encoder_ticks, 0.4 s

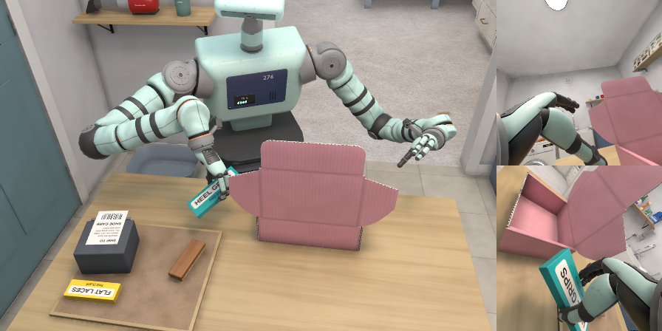R joints 62 68 -29 134 98 -109 82, 464 -186 118, 0 -9 -100, 93 38 -3, 50, tips 13 5 105, 17 68 105, 3 69 105. L joints 22 36 23 106 127 -60 -9, 535 292 164, 39 -84 -37, -62 6 -78, 81, tips 13 10 103, 18 -89 104, 3 -90 105. Torso joints 161. Base. Camera 1314 -254 843, -78 14 -61, 21 98 -5
2748,2817,1714,3575,3168,803,2982,50,13,5,105,17,68,105,3,69,105,2293,2459,2313,3250,3491,1363,1949,81,13,10,103,18,-89,104,3,-90,105,161,0,0,2048

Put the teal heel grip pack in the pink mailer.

3053,2661,1424,3531,3242,596,3485,36,13,23,103,17,57,104,3,63,104,2292,2460,2314,3252,3491,1364,1950,81,13,10,103,18,-89,104,3,-90,105,161,0,0,2048
